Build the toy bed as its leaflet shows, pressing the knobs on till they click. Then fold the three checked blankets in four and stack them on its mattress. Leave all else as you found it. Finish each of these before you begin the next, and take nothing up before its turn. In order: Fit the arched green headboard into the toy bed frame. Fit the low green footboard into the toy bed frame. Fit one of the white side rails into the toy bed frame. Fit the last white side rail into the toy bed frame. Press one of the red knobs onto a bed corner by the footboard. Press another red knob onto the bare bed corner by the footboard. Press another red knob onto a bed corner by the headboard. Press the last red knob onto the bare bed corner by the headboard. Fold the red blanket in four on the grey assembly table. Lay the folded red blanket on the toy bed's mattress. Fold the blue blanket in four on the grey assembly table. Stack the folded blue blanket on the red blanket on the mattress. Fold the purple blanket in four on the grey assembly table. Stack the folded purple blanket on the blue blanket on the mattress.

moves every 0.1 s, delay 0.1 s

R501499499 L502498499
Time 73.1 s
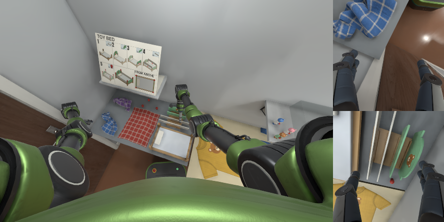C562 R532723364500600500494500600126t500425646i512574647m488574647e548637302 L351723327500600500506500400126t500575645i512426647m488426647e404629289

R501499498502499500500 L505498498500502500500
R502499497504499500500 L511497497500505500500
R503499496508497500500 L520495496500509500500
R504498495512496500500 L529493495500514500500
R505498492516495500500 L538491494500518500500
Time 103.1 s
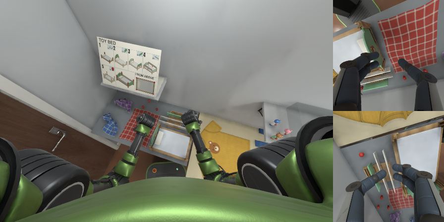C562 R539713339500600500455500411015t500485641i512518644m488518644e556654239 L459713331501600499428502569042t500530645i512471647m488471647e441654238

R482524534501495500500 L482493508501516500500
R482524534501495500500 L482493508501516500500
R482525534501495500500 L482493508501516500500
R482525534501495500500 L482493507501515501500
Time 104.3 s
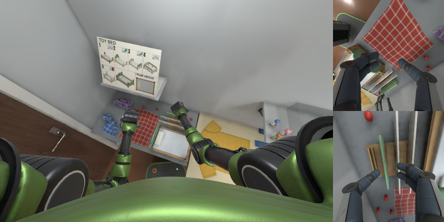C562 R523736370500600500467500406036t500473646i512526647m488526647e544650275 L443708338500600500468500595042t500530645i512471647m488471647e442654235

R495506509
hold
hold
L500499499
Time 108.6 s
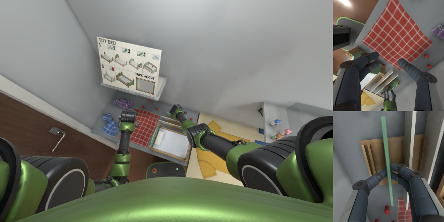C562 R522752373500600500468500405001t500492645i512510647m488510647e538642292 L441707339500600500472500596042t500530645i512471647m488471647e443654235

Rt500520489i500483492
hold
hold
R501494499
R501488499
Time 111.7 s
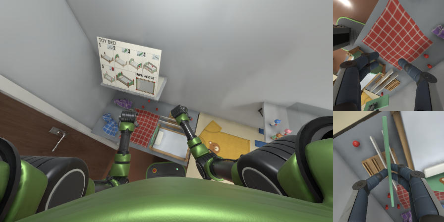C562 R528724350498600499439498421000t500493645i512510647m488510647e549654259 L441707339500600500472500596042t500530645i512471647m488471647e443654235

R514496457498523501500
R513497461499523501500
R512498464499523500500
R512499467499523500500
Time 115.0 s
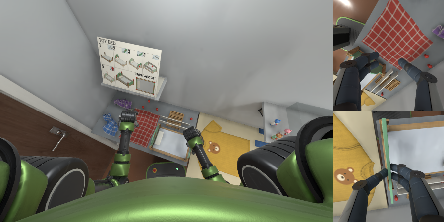C562 R546727299490599503406490531000t500492645i512509647m488510647e562651224 L441707339500600500472500596042t500530645i512471647m488471647e443654236

R499503500500500499500
R499504500
R500504500
R500504499
R500504499
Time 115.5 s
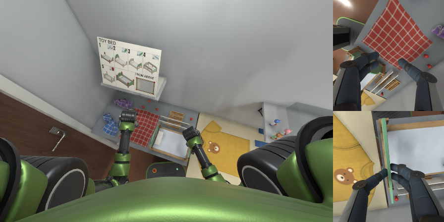C562 R546728300491600503406491531000t500492645i512509647m488510647e562651224 L441707339500600500472500596042t500530645i512471647m488471647e443654236

R500504499
R500504499
hold
hold
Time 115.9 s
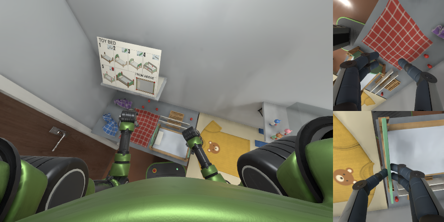C562 R546729300491600503406491531000t500492645i512509647m488510646e562651225 L441707339500600500472500596042t500530645i512471647m488471647e443654236

hold
hold
R500502499501500500500
R500504498
R500507498
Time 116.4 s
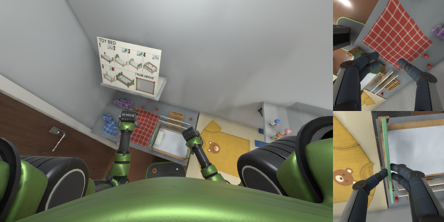C562 R546730300491600503406491531000t500492645i512509647m488510646e562651225 L441707339500600500472500596042t500530645i512471647m488471647e443654236

R500510498
R501513499
R501515499t500517492m500482491
R501516499
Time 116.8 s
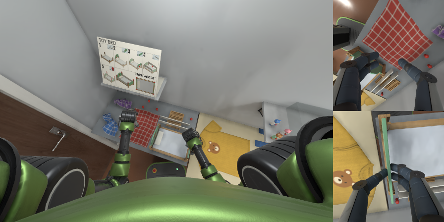C562 R546733299491600503406490531000t500492645i512509647m488510647e562651225 L441707339500600500472500596042t500530645i512471647m488471647e443654236

R500516499
R500516499
R500516499
R500514499
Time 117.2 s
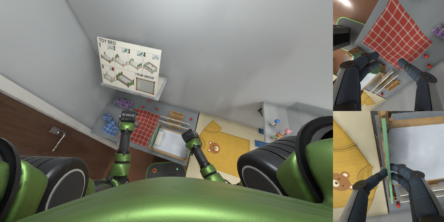C562 R546738299491600503406490531000t500492645i512509646m488509646e561651226 L441707339500600500472500596042t500530645i512471647m488471647e443654236

R500513499
R500510499
R500508499
hold
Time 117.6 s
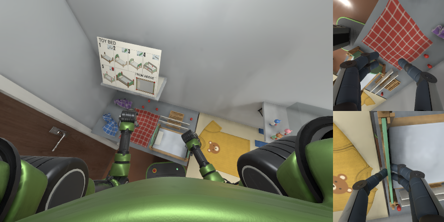C562 R546742299491600503406490531000t500492645i512509646m488509646e561652228 L441707339500600500472500596042t500530645i512471647m488471647e443654236

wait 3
Rt500509496i500491496m500491496
Rt500499500i500499500m500499500
Rt500498500i500501500m500501500
Rt500497500i500503500m500503500
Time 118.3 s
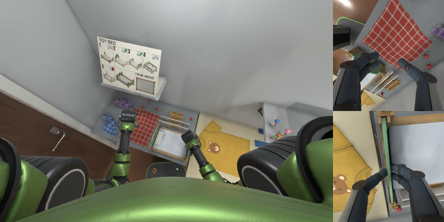C562 R546743299491600504406490531002t500491645i512510647m488510647e561652228 L441707339500600500472500596042t500530645i512471647m488471647e443654236

Rt500497500i500504500m500504500
Rt500491500i500508500m500508500
Rt500491500
hold
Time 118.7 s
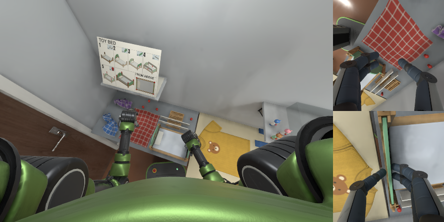C562 R546743299491600503406490531013t500485645i512515647m488515647e561652228 L441707339500600500472500596042t500530645i512471647m488471647e443654236

hold
hold
hold
hold
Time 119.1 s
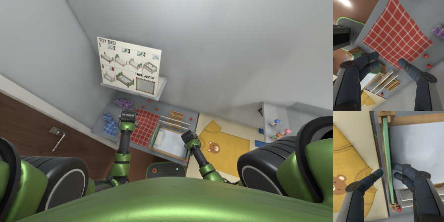C562 R546743299491600503406490531022t500480645i512519647m488519647e561652228 L441707339500600500472500596042t500530645i512471647m488471647e443654236

hold
R500492499
R500483499
R500470499
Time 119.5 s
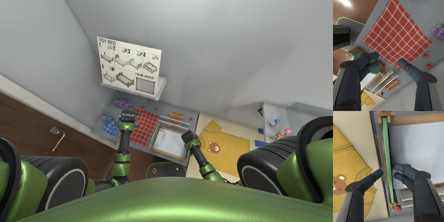C562 R546742299491600503406490531022t500480645i512519647m488519647e561652228 L441707339500600500472500596042t500530645i512471647m488471647e443654236

R499460500500499500500
R497458505499495500500
R495462512499491499500
R492474520499485499500
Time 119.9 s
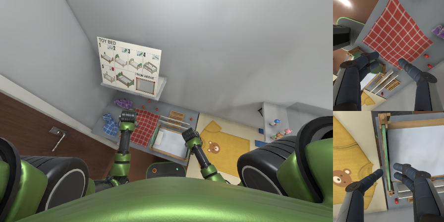C562 R545731300491600503405490529022t500480645i512519647m488519647e562651225 L441707339500600500472500596042t500530645i512471647m488471647e443654236

R489486527500481499500
R486494531500477500500
R486499532500476500500
R486500533500476500500
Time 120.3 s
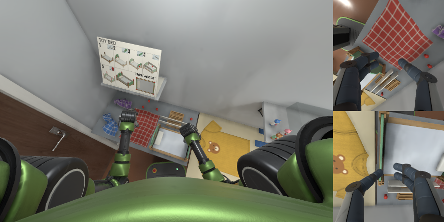C562 R542727308491600501401491510022t500480645i512519647m488519647e561652230 L441707339500600500472500596042t500530645i512471647m488471647e443654236

R486500533501476500500
R486500533501476500500
R486500533501475500500
R486500533500475500500
